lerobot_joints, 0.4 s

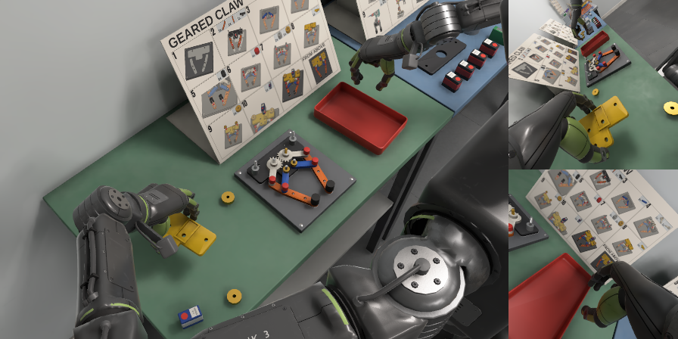R joints 88 77 -111 125 47 -44 51, 419 -282 77, 0 0 -100, 96 26 0, 36, tips 15 21 124, 23 72 126, 7 72 125, -10 40 66, -21 39 60. L joints 86 70 -103 97 122 -54 -66, 428 289 88, -2 0 -100, -20 98 0, 72, tips 15 -3 124, 24 -89 125, 6 -91 125, -10 -41 57, -21 -41 52. Torso joints 380. Base. Camera 16 492 915, 40 -40 -82, -70 -71 0
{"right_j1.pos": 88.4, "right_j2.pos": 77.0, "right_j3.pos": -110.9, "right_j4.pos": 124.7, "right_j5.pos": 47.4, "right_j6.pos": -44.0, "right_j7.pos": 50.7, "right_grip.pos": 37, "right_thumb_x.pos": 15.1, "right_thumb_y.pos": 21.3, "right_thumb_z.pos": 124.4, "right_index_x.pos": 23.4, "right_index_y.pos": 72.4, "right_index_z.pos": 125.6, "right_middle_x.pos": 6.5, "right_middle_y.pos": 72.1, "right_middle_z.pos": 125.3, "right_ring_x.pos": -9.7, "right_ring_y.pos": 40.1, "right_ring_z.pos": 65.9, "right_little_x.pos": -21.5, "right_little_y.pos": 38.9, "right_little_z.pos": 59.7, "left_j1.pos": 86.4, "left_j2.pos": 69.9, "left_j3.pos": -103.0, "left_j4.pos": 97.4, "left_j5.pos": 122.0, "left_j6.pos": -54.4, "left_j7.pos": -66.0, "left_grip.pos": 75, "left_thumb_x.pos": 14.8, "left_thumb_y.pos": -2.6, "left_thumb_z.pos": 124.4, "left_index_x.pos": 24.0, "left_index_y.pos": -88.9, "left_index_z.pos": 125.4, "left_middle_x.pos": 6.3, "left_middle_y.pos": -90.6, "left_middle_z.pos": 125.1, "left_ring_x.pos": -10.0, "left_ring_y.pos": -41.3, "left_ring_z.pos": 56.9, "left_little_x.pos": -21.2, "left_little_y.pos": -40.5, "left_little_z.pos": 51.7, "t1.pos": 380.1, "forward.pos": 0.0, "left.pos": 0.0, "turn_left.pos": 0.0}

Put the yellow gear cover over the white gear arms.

{"right_j1.pos": 88.4, "right_j2.pos": 76.9, "right_j3.pos": -111.0, "right_j4.pos": 124.6, "right_j5.pos": 47.3, "right_j6.pos": -44.0, "right_j7.pos": 50.8, "right_grip.pos": 38, "right_thumb_x.pos": 15.2, "right_thumb_y.pos": 21.2, "right_thumb_z.pos": 124.4, "right_index_x.pos": 23.4, "right_index_y.pos": 72.4, "right_index_z.pos": 125.6, "right_middle_x.pos": 6.5, "right_middle_y.pos": 72.1, "right_middle_z.pos": 125.3, "right_ring_x.pos": -9.7, "right_ring_y.pos": 40.0, "right_ring_z.pos": 65.6, "right_little_x.pos": -21.3, "right_little_y.pos": 38.9, "right_little_z.pos": 59.7, "left_j1.pos": 91.2, "left_j2.pos": 66.7, "left_j3.pos": -107.9, "left_j4.pos": 113.8, "left_j5.pos": 93.3, "left_j6.pos": -38.5, "left_j7.pos": -13.5, "left_grip.pos": 60, "left_thumb_x.pos": 15.8, "left_thumb_y.pos": -12.1, "left_thumb_z.pos": 124.6, "left_index_x.pos": 23.2, "left_index_y.pos": -80.9, "left_index_z.pos": 125.5, "left_middle_x.pos": 5.8, "left_middle_y.pos": -89.6, "left_middle_z.pos": 125.6, "left_ring_x.pos": -10.2, "left_ring_y.pos": -42.4, "left_ring_z.pos": 55.8, "left_little_x.pos": -21.4, "left_little_y.pos": -41.7, "left_little_z.pos": 50.5, "t1.pos": 380.1, "forward.pos": -0.1, "left.pos": -0.2, "turn_left.pos": 0.0}
